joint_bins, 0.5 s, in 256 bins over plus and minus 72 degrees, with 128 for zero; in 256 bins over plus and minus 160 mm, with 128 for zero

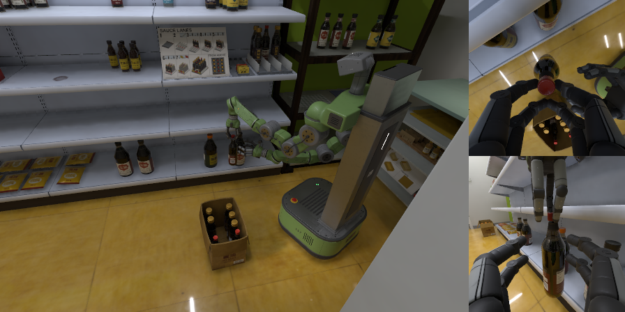R joints -51 4 19 66 81 31 -7, 572 231 493, 91 41 0, 41 -91 0, 63, tips 18 -40 147, 18 40 147, -18 40 147, -18 -41 147. L joints 7 34 54 19 53 -139 82, 642 263 542, -1 0 -100, -82 -58 0, 21, tips 18 17 146, 18 -19 147, -18 -3 146, -18 6 146. Torso joints 255. Base. Camera -497 1189 1489, 61 -51 -60, -62 -78 3

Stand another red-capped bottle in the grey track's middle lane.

128 128 128 128 128 128 128 128 128 128 128 128 128 128 128 128 128 128 128 128 128 128 128 128 128 129 128 12 128 128 128 128 128 128 128 128 128 128 128 128 128 128 128 128
